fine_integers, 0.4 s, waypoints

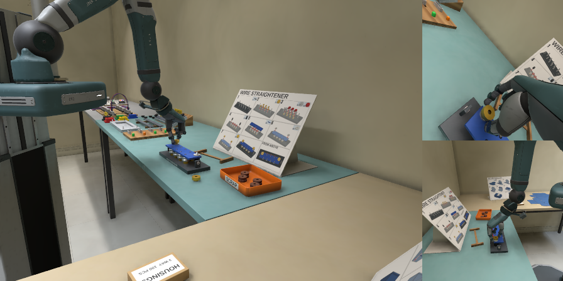R 328 355 69, 0 -1 -100, 63 78 -1, 13, tips 4 27 124, 27 65 126, 6 44 73. Base. Camera 631 -689 331, -14 96 -24, 99 15 0
32781,35543,6927,10408,29631,-96,1284,359,2658,12434,2733,6491,12603,619,4392,7309,0,0,0

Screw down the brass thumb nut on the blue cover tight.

32805,35563,6941,10388,29665,-73,0,1110,4319,12342,2368,4731,12254,619,4487,7489,7,0,2
